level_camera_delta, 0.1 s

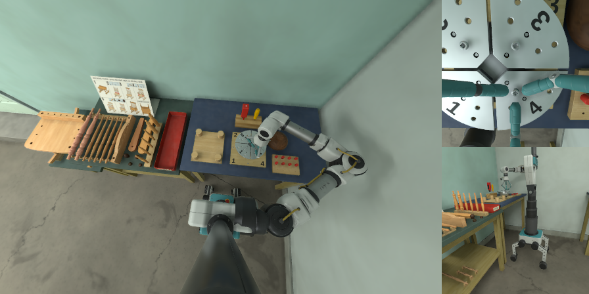R 223 916 336, 0 100 0, 81 0 -59, 21, tips 0 -17 167, 15 8 168, -14 8 168. Base. Camera 1850, 0 93 36, 100 0 0

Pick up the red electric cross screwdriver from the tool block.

R500469500500500500524t500488500i511506499m489506499 B500500500
